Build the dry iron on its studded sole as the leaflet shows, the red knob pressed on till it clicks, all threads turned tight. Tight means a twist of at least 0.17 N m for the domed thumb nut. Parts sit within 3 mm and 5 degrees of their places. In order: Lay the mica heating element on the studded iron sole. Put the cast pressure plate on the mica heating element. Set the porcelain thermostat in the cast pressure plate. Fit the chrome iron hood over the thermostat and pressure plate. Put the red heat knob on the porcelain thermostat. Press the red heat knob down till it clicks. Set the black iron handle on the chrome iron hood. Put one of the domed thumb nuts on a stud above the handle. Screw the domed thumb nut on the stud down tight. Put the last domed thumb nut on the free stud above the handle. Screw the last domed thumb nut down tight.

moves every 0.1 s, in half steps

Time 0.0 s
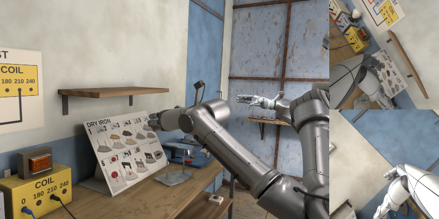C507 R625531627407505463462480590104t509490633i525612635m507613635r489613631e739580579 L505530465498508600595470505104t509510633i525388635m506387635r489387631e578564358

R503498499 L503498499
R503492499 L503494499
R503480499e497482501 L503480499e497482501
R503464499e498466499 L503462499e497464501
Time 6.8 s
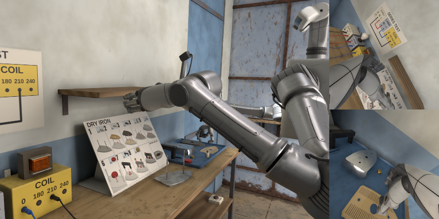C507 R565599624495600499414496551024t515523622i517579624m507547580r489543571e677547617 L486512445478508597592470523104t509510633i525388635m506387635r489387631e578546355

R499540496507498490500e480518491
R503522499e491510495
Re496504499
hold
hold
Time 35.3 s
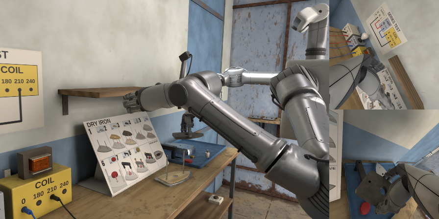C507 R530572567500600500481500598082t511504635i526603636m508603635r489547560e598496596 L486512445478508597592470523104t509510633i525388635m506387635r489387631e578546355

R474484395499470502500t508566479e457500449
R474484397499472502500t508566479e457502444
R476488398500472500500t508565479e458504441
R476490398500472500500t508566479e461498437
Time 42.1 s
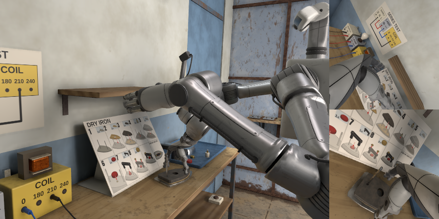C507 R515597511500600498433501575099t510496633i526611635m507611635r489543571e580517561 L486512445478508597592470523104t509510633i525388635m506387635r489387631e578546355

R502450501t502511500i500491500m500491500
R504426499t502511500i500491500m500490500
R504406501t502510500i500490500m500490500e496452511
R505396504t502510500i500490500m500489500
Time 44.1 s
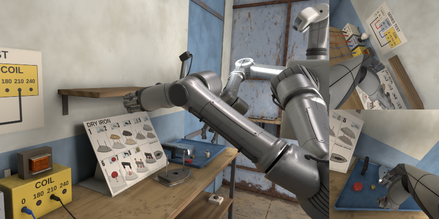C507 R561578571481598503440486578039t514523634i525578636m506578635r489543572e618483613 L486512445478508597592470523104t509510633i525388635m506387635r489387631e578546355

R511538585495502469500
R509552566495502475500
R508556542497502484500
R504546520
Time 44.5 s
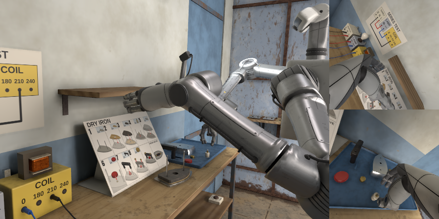C507 R563589586499600500439500579039t514523634i525578636m506578635r489543572e624485616 L486512445478508597592470523104t509510633i525388635m506387635r489387631e578546355

R503528505501500498500
R503512499
hold
hold
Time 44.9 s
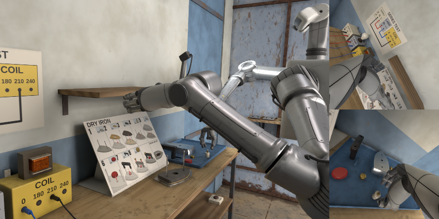C507 R563593586500600500439500579039t514523634i525578636m506578635r489543572e624487616 L486512445478508597592470523104t509510633i525388635m506387635r489387631e578546355

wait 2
R503498499
hold
R501500498
hold
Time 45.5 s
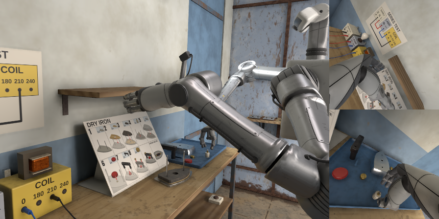C507 R563593586500600500439500579039t514523634i525578636m506578635r489543572e623488616 L486512445478508597592470523104t509510633i525388635m506387635r489387631e578546355

hold
R504498501
R504500501
R502510501
R502522501
R501530503
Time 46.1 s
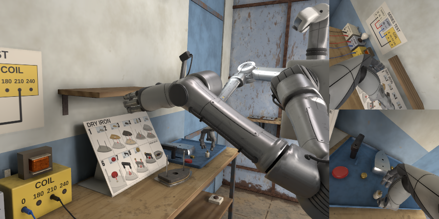C507 R563595586500600500439500579039t514523634i525578636m506578635r489543572e623490616 L486512445478508597592470523104t509510633i525388635m506387635r489387631e578546355

R502530501
R503524499
R503516499
hold
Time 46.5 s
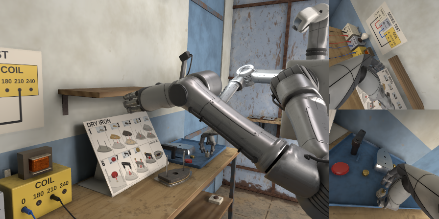C507 R562601586500600500439500579039t514523634i525578636m506578635r489543572e622494616 L486512445478508597592470523104t509510633i525388635m506387635r489387631e578546355

R504502501
hold
hold
hold
Rt501503500i500495499m500497500
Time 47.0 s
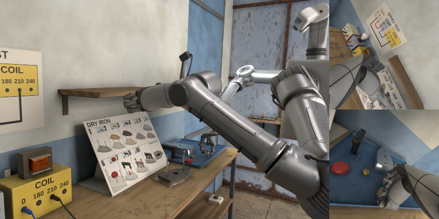C507 R563601586500600500439500579039t514523634i525578636m506578635r489543572e622494616 L486512445478508597592470523104t509510633i525388635m506387635r489387631e578546355

Rt501505500i500494499m500496500
Ri500494500m500495500
Rt501504500i500496500m500496500
Rt500503500i500496500m500495500
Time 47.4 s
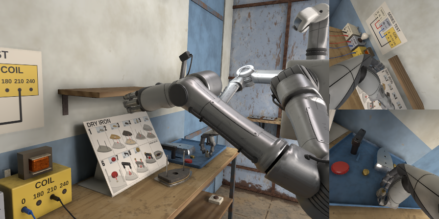C507 R563601586500600500439500579027t515528634i525571635m506572635r489543572e622494616 L486512445478508597592470523104t509510633i525388635m506387635r489387631e578546355

Rt501503500i500495500m500495500
Rt501503500m500495500
Rt501504500i500496500m500495500
Ri500495500m500495500
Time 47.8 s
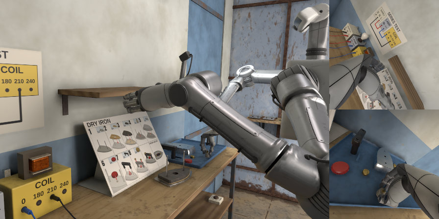C507 R563601586500600500439500579019t515531634i526566635m506567635r489543572e622494616 L486512445478508597592470523104t509510633i525388635m506387635r489387631e578546355

Rt500499500i500495500m501500500
Rt500503499i500499499m500499499
Rt501510498i499498499m500496498r500500498
Rt502517496i499496498m499493497r500500497
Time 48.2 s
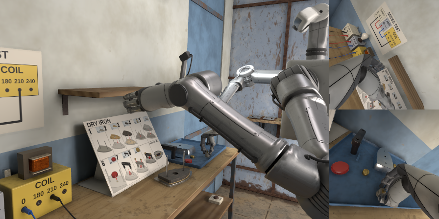C507 R563601586500600500439500579017t516532634i526565635m507566635r489544571e622494616 L486512445478508597592470523104t509510633i525388635m506387635r489387631e578546355

Rt501512497m500494498r500500497
R503492499t501511497i499494498m500493498r500500497
R503480499t501511497r500500497e495478496
R499456496t501512497i499494498r500500497e501466498
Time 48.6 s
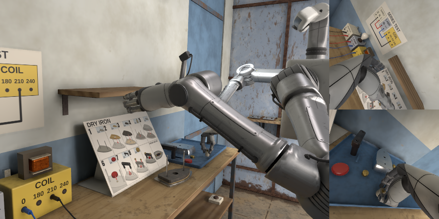C507 R563598586500600500439500579016t516533634i526565635m507566636r489544567e622492616 L486512445478508597592470523104t509510633i525388635m506387635r489387631e578546355

R495432490t501512497m499493497r500501497e503450497
R486422472500498500500t501513496i499493498r500501497
R466422447t501514496m500492497r500501497
R454432427500498500500t501516495i499492497m500492496r500501497
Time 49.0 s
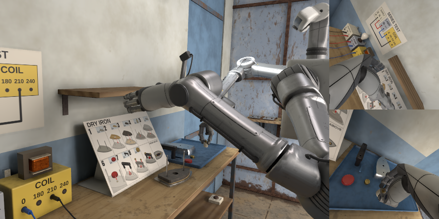C507 R557583578500600500439500579016t516533634i526564635m507566635r489545563e619482613 L486512445478508597592470523104t509510633i525388635m506387635r489387631e578546355

R447442416500496500500t501516495i498492497m500491496
R446450412t501516495r500501498
R446456412500498500500t501516495r500501499
R446462412500498500500t501517495r500501499
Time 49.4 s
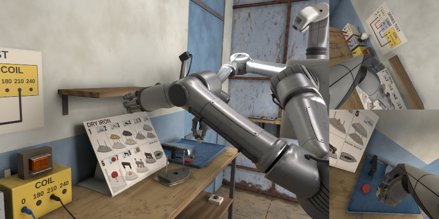C507 R545573560500600500437500578015t516533634i525564635m507566635r489546560e606478602 L486512445478508597592470523104t509510633i525388635m506387635r489387631e578546355

R445466409500496500500t501517495
R442472406t501516495
R442478406499496502500t501516495
R442484404t501517495
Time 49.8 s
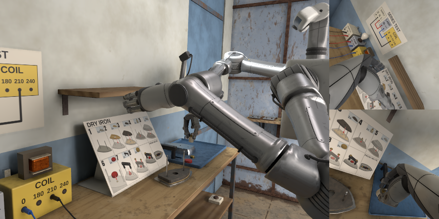C507 R532568540501600500435500576015t516533634i525564635m507566635r489546560e593477587 L486512445478508597592470523104t509510633i525388635m506387635r489387631e578546355

R442488404499496502500t501517495
R442492404499496502500t501517495
R442496406499496502500t501516495
R449508417t501516495
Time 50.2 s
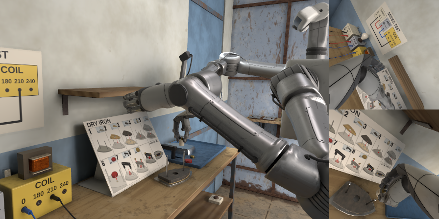C507 R520567519501600500434500575015t516533634i525564635m507566635r489546560e582480569 L486512445478508597592470523104t509510633i525388635m506387635r489387631e578546355

R458524432499498502500t501517495
R474540456t501517495
R491550482t500517495
R500554500t500516495i499493498
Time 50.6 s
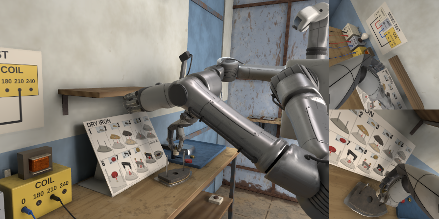C507 R515574511501600501433500574015t516533634i525564635m507566635r489546560e577487557 L486512445478508597592470523104t509510633i525388635m506387635r489387631e578546355

R503554503499498502500t500517495e499554504
R504554501t500517495e499570508
R504554501t500516495e502572507
R504550501t500516495e505570506
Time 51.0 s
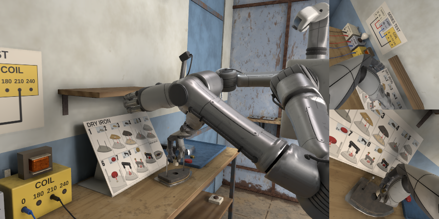C507 R515588512501600500433500574015t516533634i526564635m507566635r489546560e577500558 L486512445478508597592470523104t509510633i525388635m506387635r489387631e578546355

R502542501t500516495e506566502
R504528501t500516495e506550502
R504512499t500516495e504532501
Rt500516495e502518501
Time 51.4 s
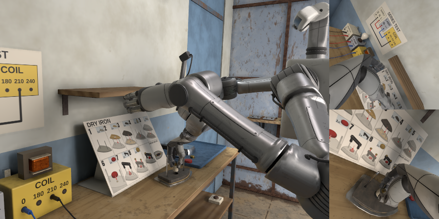C507 R515593512501600500433500574015t516533634i526564635m507566635r489546560e578510560 L486512445478508597592470523104t509510633i525388635m506387635r489387631e578546355

Rt500516495
Rt500516495
Rt500516495
Rt500516495
R502500501t500516495
R500506500503500499500t500516495
R501510498503500497500t500516495
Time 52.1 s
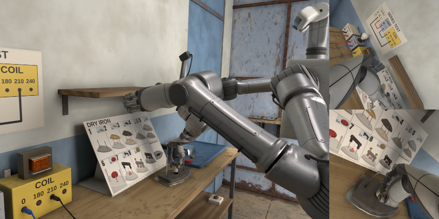C507 R514594512501600501433500574015t516533634i526564635m507566635r489546560e578511559 L486512445478508597592470523104t509510633i525388635m506387635r489387631e578546355

R501510498503500499500t500516495e501522490
R502510501t500516495e502524494
R504510501t500516495e503524497
R504510501t500516495e503522497
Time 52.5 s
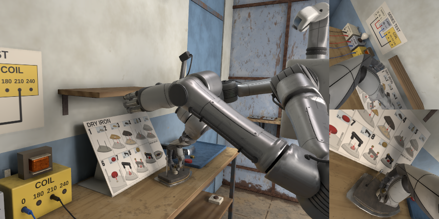C507 R514596512502600502433500574015t516533634i526564635m507566635r489546560e579515559 L486512445478508597592470523104t509510633i525388635m506387635r489387631e578546355

R504512499t500516495e502518494
R503512499t500516495e501514492
R502510501t500516495
R502506501t500516495
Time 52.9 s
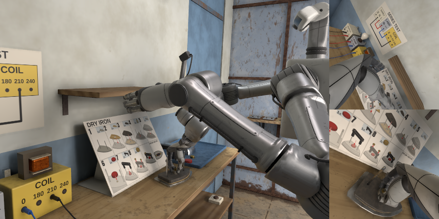C507 R514599512502600502433500574015t516533634i526564635m507566635r489546560e579518558 L486512445478508597592470523104t509510633i525388635m506387635r489387631e578545355

Rt500516495
Rt500516495
Rt500516495
Rt500516495
Rt499516495
Rt499516495
Rt499516495
R504500501t499516495
Rt499516495
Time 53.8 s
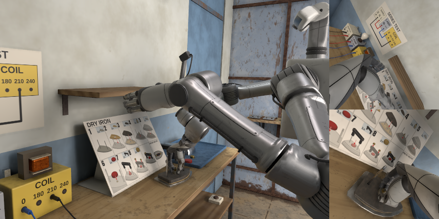C507 R514599512502600502432500574015t516533634i526564635m507566635r489546560e579518558 L486512445478508597592470523104t509510633i525388635m506387635r489387631e578545355

Rt499516495
Rt499516495
Rt499516495
Rt499516495
Rt499516495
Rt499516495
Rt499508498i499496499m500496499
R504500501500502500500t500501500i500499500m500499500
Rt500499500i500501500m500501500
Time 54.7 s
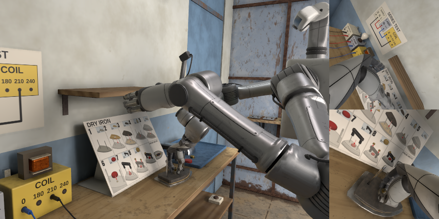C507 R514599512501600502433500574017t516533634i526565635m507566636r489546560e579518558 L486512445478508597592470523104t509510633i525388635m506387635r489387631e578545355

hold
R503494499502498501500t500499500i500501500m500501500
R503486499t500499500i500502500
R502478501t499495500i500506500m500505500r500500501
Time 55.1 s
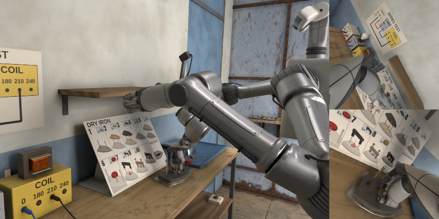C507 R514598512501600503432499574020t515531634i526566636m507568636r489546560e579518558 L486512445478508597592470523104t509510633i525388635m506387635r489387631e578545355

R504474501t499494500i500509500m500507500r500498505
R504480501t499496500i500507500r500497507
R502490501t500499500r500497507
R502496501t500501500r500499506
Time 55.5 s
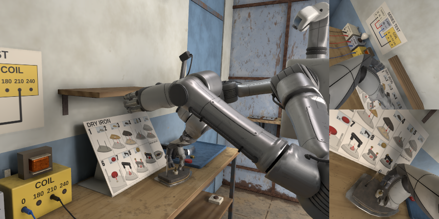C507 R514595512501600503432499574032t515526634i526575635m507575636r489543567e579515559 L486512445478508597592470523104t509510633i525388635m506387635r489387631e578545355

hold
hold
R502482501r500500501
R502462501
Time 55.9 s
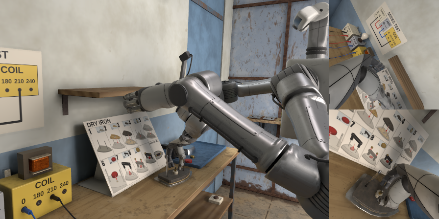C507 R514595512501600503432499574032t515527634i526575635m507575636r489543571e579514559 L486512445478508597592470523104t509510633i525388635m506387635r489387631e578545355

R504438501
R504420501
R504410499e498452512
R510412507500502500500e500456513
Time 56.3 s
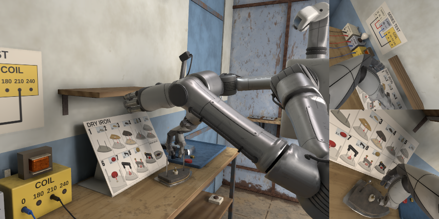C507 R514581512501600503432499574032t515527634i526575635m507575636r489543571e578505562 L486512445478508597592470523104t509510633i525388635m506387635r489387631e578546355

R533432534504512508500e510464535
R558456560508520515500e517464552
R574476578509524519500e522456555
R578486584509526519500e524440550
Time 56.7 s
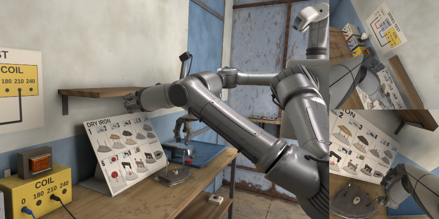C507 R524568523492599507442490581032t515527634i526575635m507575636r489543571e582496572 L486512445478508597592470523104t509510633i525388635m506387635r489387631e578546355

R581488582508526521500e524440543
R579488582506526521500e523434533
R578490584506526521500e522426522
R580490586506526521500e522422511
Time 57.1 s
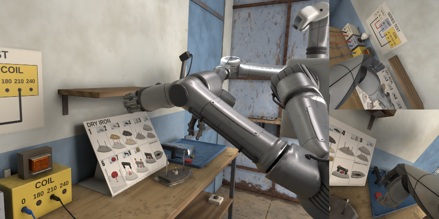C507 R540565540477596513460478589032t515527634i526575635m507575636r489543571e587482581 L486512445478508597592470523104t509510633i525388635m506387635r489387631e578546355

R580490584504526522500e522432509
R580490584504526522500e523446514
R580490584504526522500e522452511
R580490584501526523500e522454505
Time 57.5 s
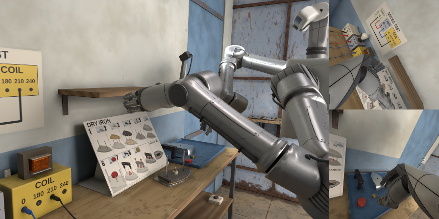C507 R555563558464591520481471594032t515527634i526575635m507575636r489543571e593469584 L486512445478508597592470523104t509510633i525388635m506387635r489387631e578546355

R580490584500526525500e524466516
R578490584501524523500e529484528
R575492580499522523500e526482523
R569494572499520523500e525488527
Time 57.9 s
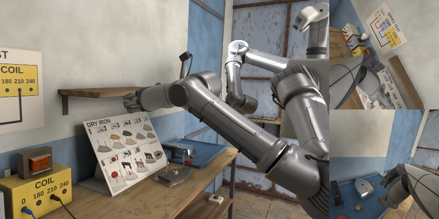C507 R570561575452583526502471596032t515527634i526575635m507575636r489543571e599463589 L486512445478508597592470523104t509510633i525388635m506387635r489387631e578546355

R554494555499516516500e523498526
R537496537499512510500
R519498519
R508500507501504503500
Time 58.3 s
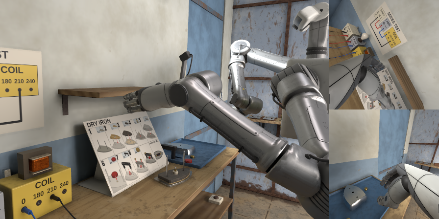C507 R578560584447579530512473595032t515527634i526575635m507575636r489543571e603463594 L486512445478508597592470523104t509510633i525388635m506387635r489387631e578546355

hold
hold
B500499500
B500493497
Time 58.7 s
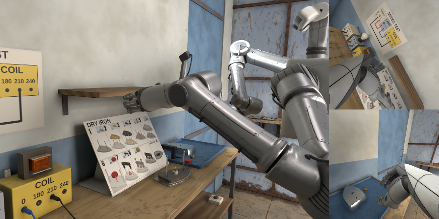C507 R578560584446579531513472595032t515527634i526575635m507575636r489543571e603463594 L486512445478508597592470523104t509510633i525388635m506387635r489387631e578546355

B499480492
B497466486
B496453482
B495444478
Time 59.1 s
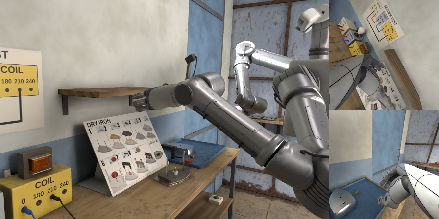C507 R591560595448579533517472594032t515527634i526575635m507575636r489543571e617463605 L494512460482508598593470520104t509510633i525388635m506387635r489387631e583545367

B495439476
B494438475
B495440476
B495446478
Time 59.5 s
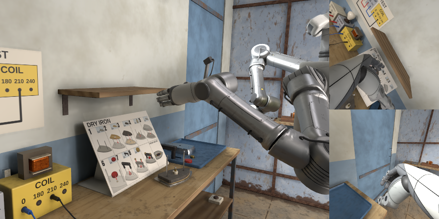C507 R619560617450579536523472593032t515527634i526575635m507575636r489543571e645463624 L513512489489508599594470513104t509510633i525388635m506387635r489387631e595546389

B496455482
B497467487
B499481492
hold
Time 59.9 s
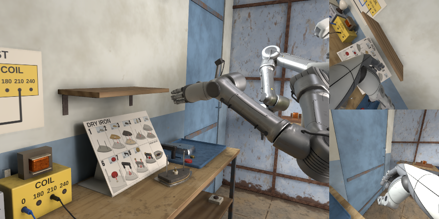C507 R637560629451579538527472592032t515527634i526575635m507575636r489543571e662463634 L525511505493508599595470510104t509510633i525388635m506387635r489387631e602546402

hold
hold
hold
hold
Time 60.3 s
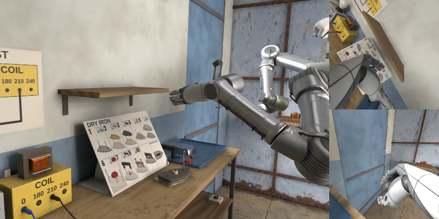C507 R635560628452579538527472592032t515527634i526575635m507575636r489543571e662463634 L523512504493508599595469509104t509510633i525388635m506387635r489387631e602546402

hold
hold
hold
hold
